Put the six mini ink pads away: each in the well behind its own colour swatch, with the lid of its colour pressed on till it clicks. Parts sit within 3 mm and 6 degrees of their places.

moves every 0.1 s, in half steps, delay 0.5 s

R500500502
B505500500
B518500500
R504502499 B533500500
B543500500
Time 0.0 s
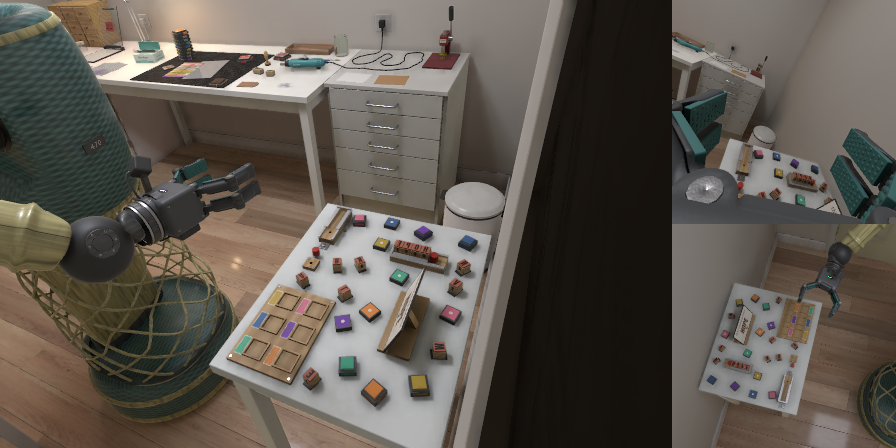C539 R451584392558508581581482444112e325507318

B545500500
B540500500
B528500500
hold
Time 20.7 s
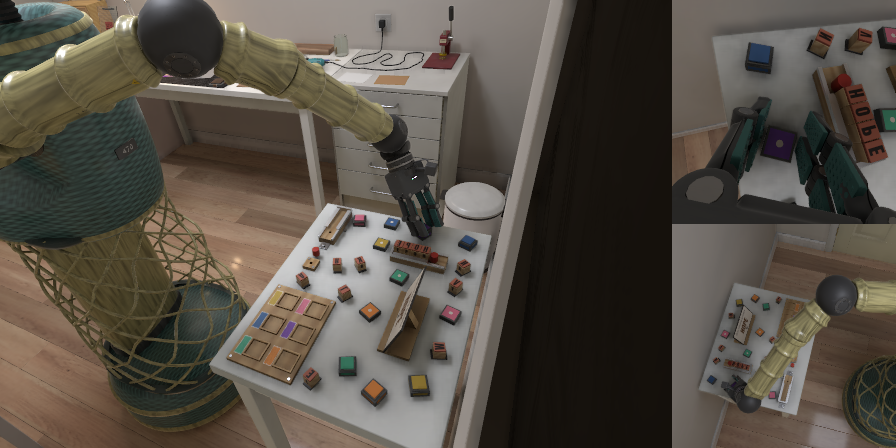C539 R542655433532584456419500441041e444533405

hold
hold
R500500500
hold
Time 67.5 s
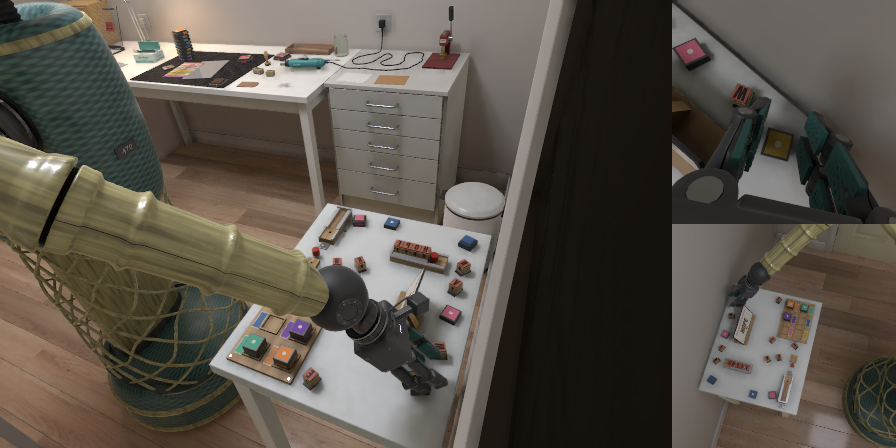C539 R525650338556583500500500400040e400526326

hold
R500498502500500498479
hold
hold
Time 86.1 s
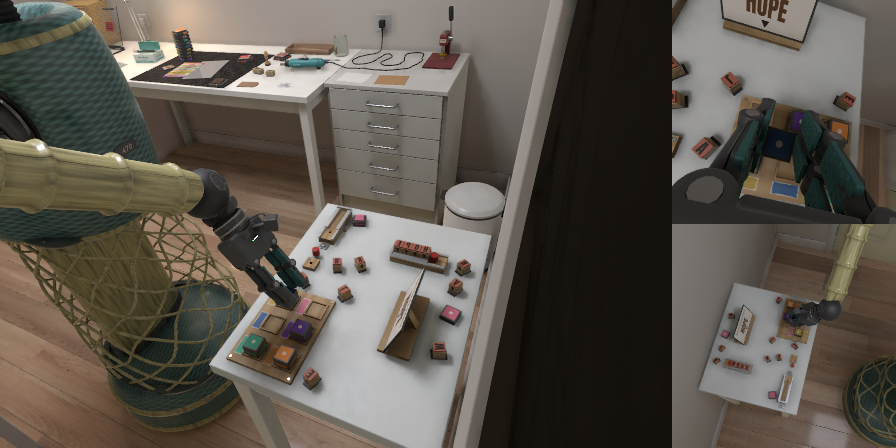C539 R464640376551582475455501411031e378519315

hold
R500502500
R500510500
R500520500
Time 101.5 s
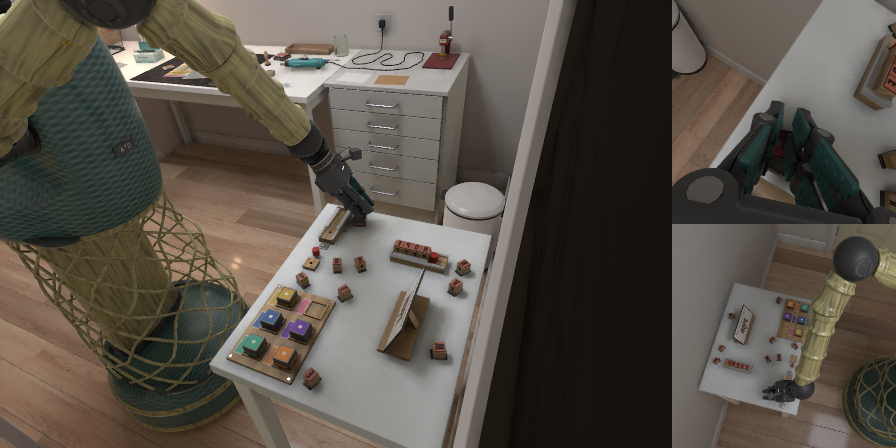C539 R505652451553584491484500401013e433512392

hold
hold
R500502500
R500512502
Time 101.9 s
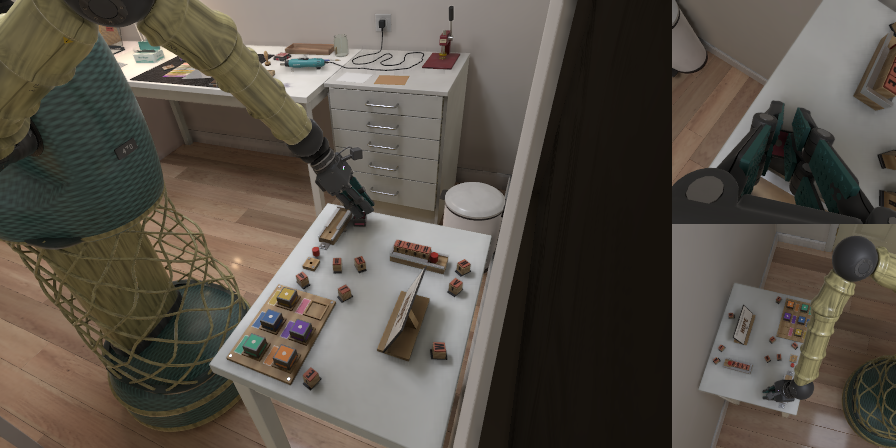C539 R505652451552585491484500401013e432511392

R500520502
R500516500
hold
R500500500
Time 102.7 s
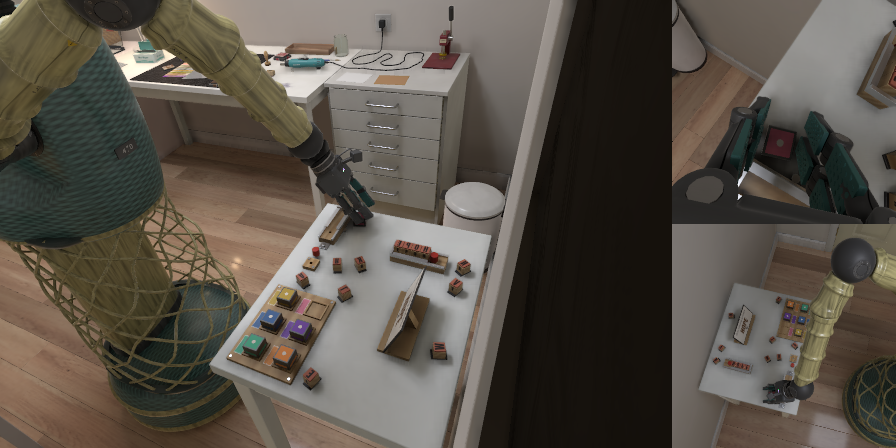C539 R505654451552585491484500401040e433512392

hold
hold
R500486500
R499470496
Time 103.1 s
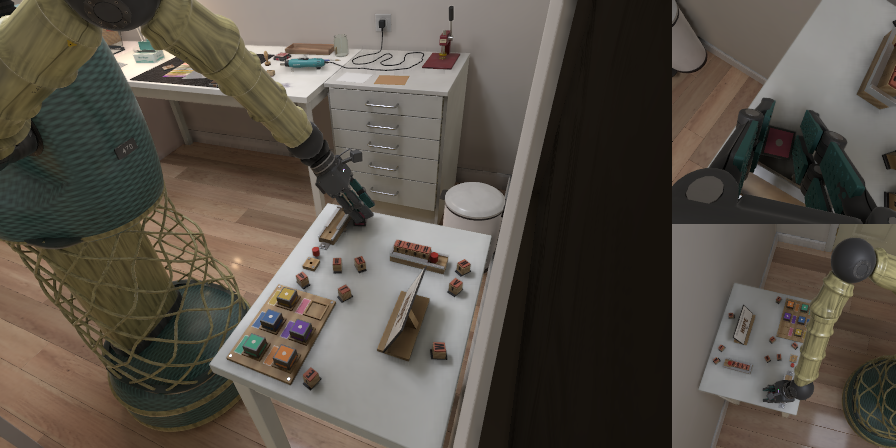C539 R505653451552585491484500401031e433512392

R492448481
R485434462500502500500
R475446435500506500500e455448456
R467470413500510500500e457462445
R465488401500512500500e461476434
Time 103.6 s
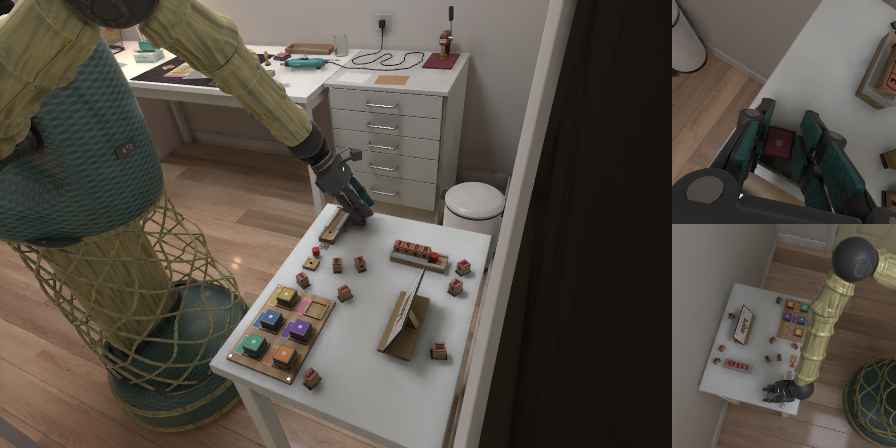C539 R505652451552585491484500401031e432511392

R464496397500512500500e462486432
R462500397500512500500e461490432
R463502401500512502500
R462500399498514502500
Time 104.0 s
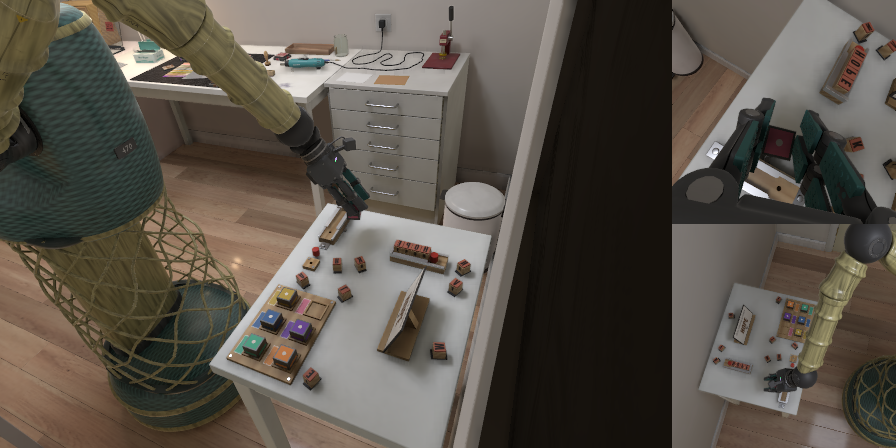C539 R502641443552585490482500402031e424501385

R462500397498514500500
R462502399500512500500
R463506401500512500500e454498442
R469510412498512500500e463502454
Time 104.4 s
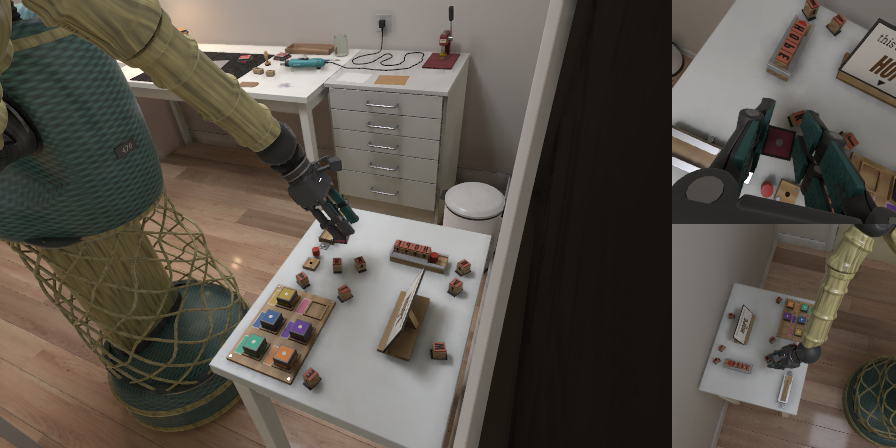C539 R493639418551585486472501404031e415497370

R474512430498512500500e472508459
R481512453498510500500e485508474
R488510470
R496504489500502500500
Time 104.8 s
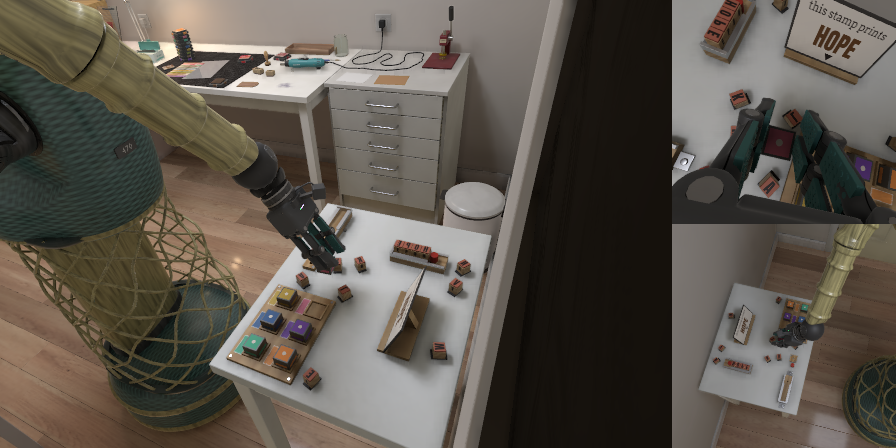C539 R484639395550585481463501407031e405497354

R500500498500502500500
hold
hold
R500510502
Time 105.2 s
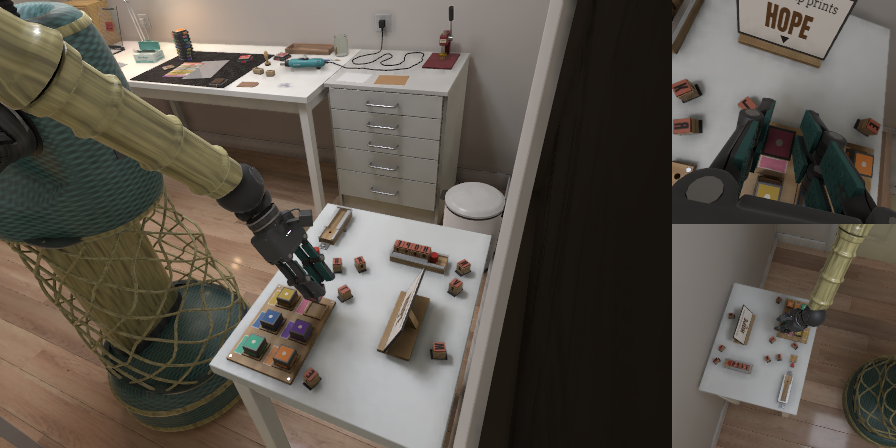C539 R479642381548585477456500410031e398498345

R500520502
R500530500
R500534500
R500526500500498500500
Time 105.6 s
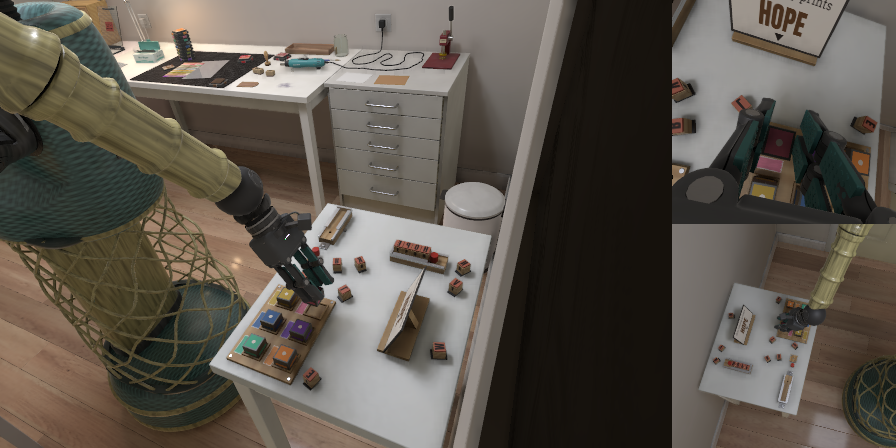C539 R479642380548585476455500410031e397498344

R498518502
R498510502
R500506500500500500513
R500504500
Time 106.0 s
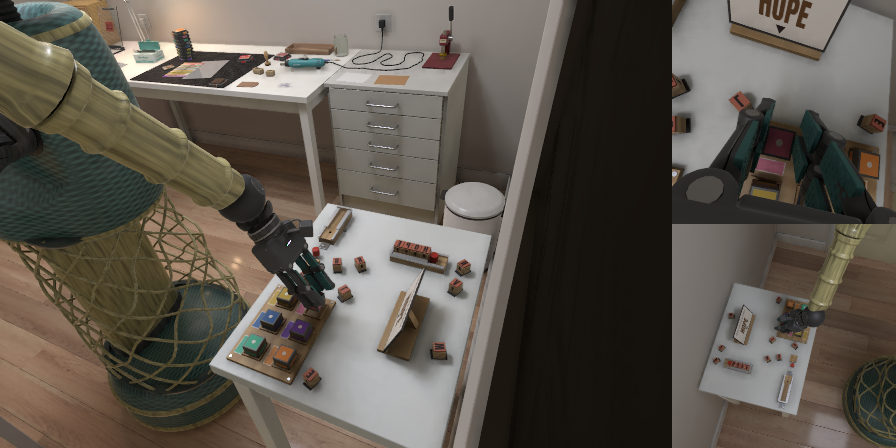C539 R479647380548585476455500410031e400502343

hold
hold
hold
hold
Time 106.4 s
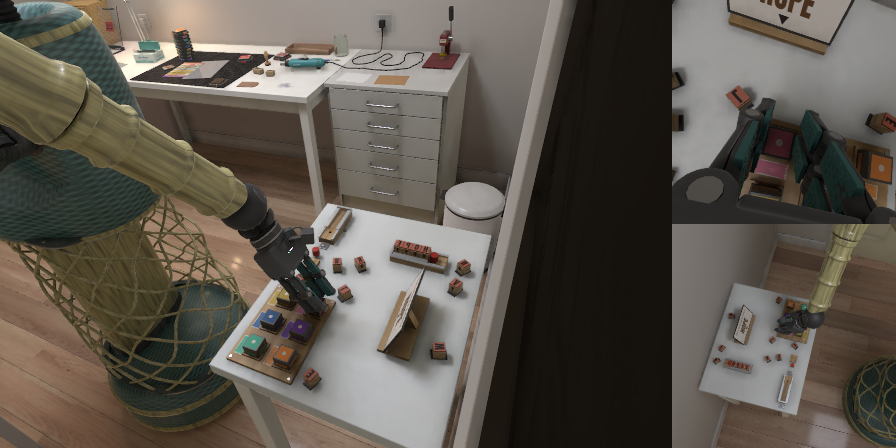C539 R479651380548585477456500410031e402506342

R500486500
R498470502
R487446507
R476424513500500500510e457432520
R463414519
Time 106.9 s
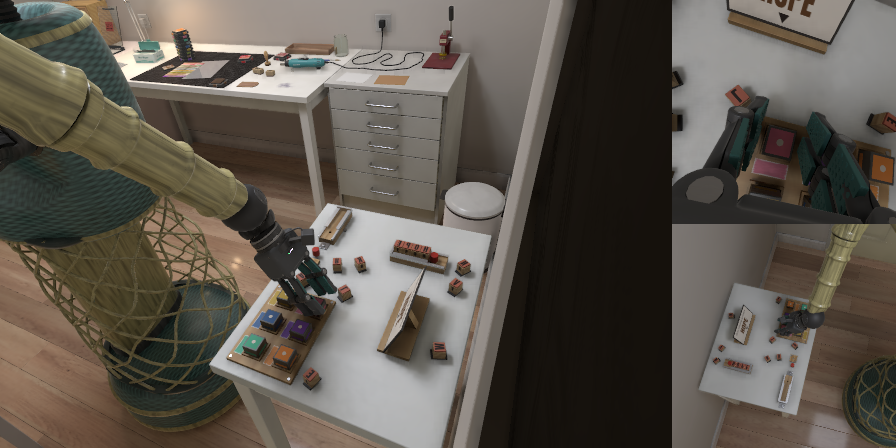C539 R479652380548585477456500410044e402506341

R452416526500502500533
R450428526
R455444521500500502540
R468462514500500502532
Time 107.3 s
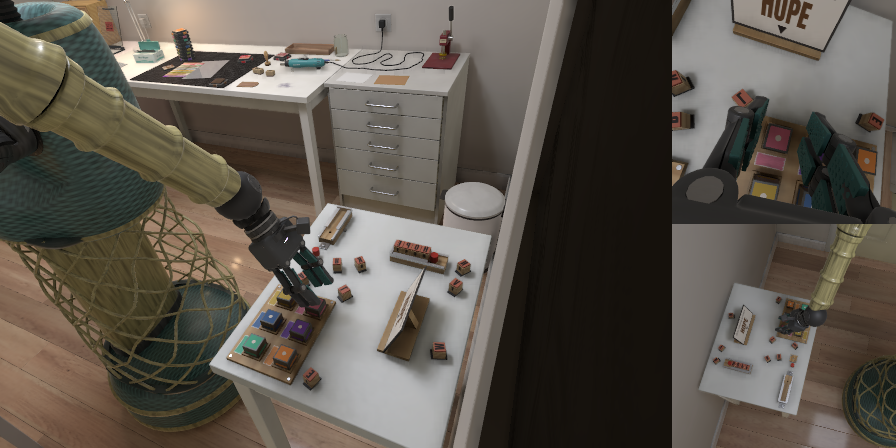C539 R478645381548585477456500410044e398501342

R480478510
R491492506
hold
R500500500
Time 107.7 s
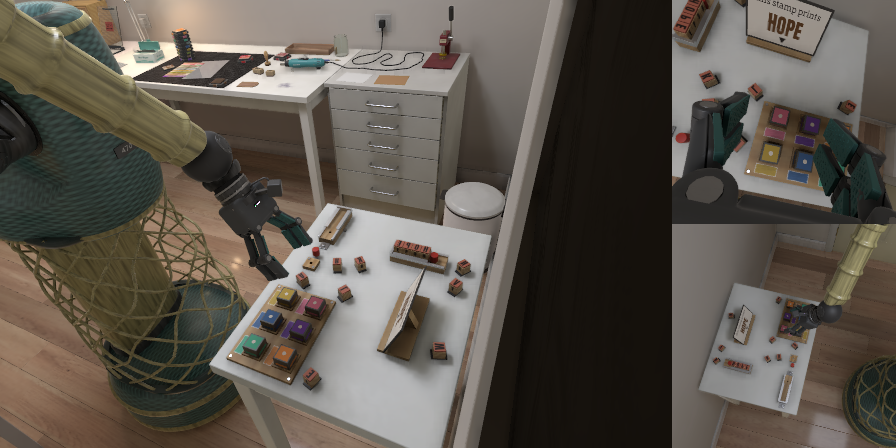C539 R467626386548585477456500410082e386486346

hold
hold
hold
hold
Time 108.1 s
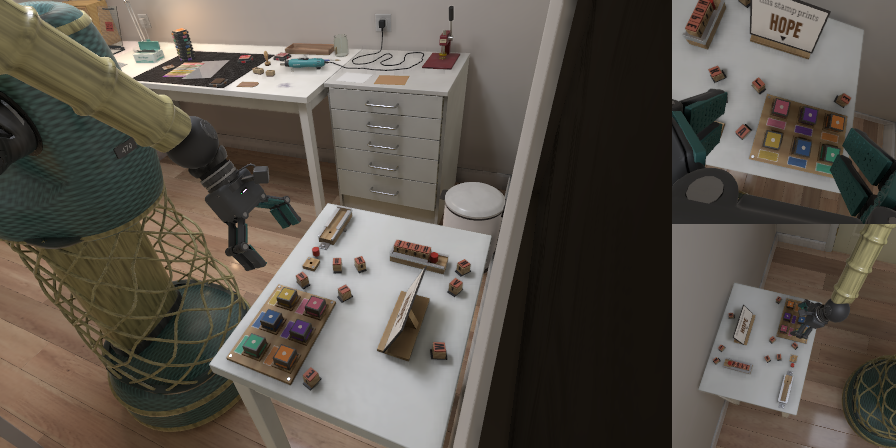C539 R463622388548585477456500410112e380481348

hold
hold
hold
hold
hold
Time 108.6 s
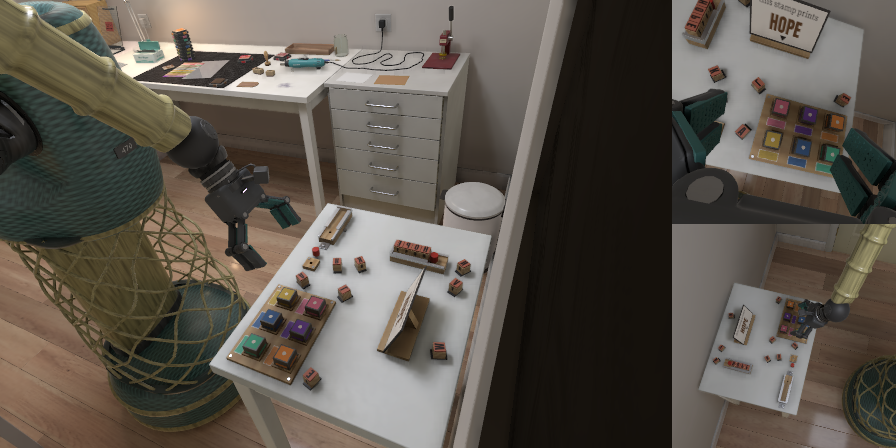C539 R463622388548585477456500410112e380480348

hold
hold
hold
hold
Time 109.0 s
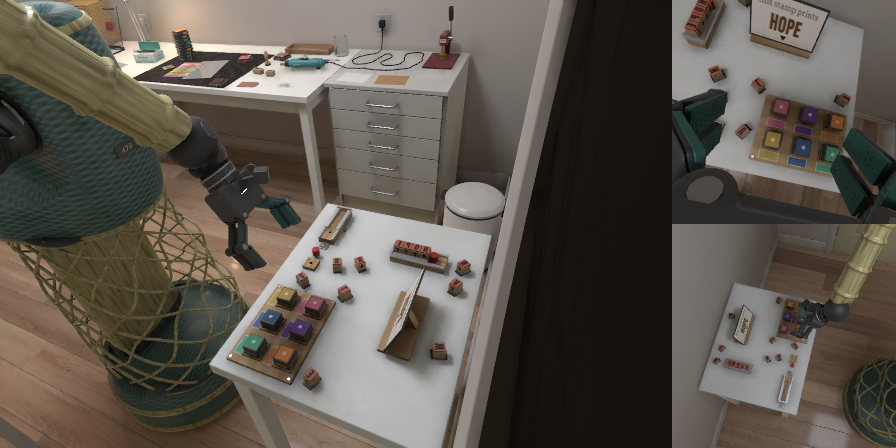C539 R463622388547585477456500410112e380480348

done
